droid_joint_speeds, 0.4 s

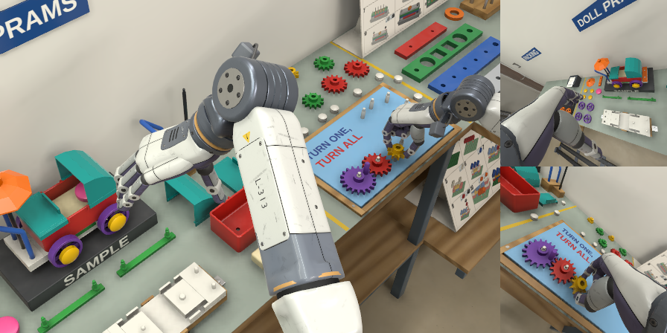R joints -43 10 51 133 38 -66 7, 233 -491 47, 5 2 -100, 84 -53 3, 15, tips 15 26 124, 15 68 125, 6 45 63, -10 43 56, -22 42 51. L joints 99 13 -70 79 61 -97 60, 625 -2 420, 0 0 -100, -100 0 0, 96, tips 15 12 123, 21 -106 124, 4 -106 125, -13 -107 122, -28 -104 102. Torso joints 723. Base. Camera 484 548 1074, 5 -68 -73, -100 -9 1

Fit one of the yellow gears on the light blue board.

[-0.04, 0.01, -0.07, -0.06, -0.04, 0.11, 0.02, 1.00, 0.000, 0.000, 0.000, 0.000, 0.000, 0.000, 0.000, 0.000, 0.000, 0.000, 0.000, 0.000, 0.000, 0.000, 0.000, 0.00, 0.00, 0.00, 0.01, 0.00, 0.00, 0.00, 0.00, 0.000, 0.000, 0.000, 0.000, 0.000, 0.000, 0.000, 0.000, 0.000, 0.000, 0.000, 0.000, 0.000, 0.000, 0.000, 0.001, 0.000, 0.000, 0.000]
